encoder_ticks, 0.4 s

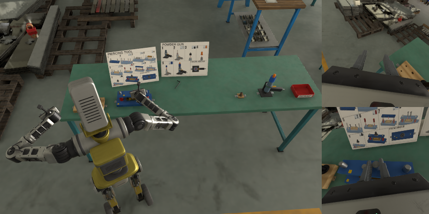R joints -8 53 4 125 -159 59 41, 477 -379 140, 84 -14 -53, -16 -99 1, 21. L joints 65 59 -64 133 25 -98 -98, 483 278 246, 79 32 -53, 38 -92 0, 48. Torso joints 469. Base. Camera -721 5 1518, 55 -28 -79, -46 -89 -1
1954,2653,2091,3474,234,2716,2513,21,2789,2724,1322,3561,2331,931,927,48,469,0,0,2048

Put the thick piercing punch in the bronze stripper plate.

1939,2626,2076,3451,202,2681,2508,0,2789,2725,1322,3561,2331,931,927,48,469,0,0,2048
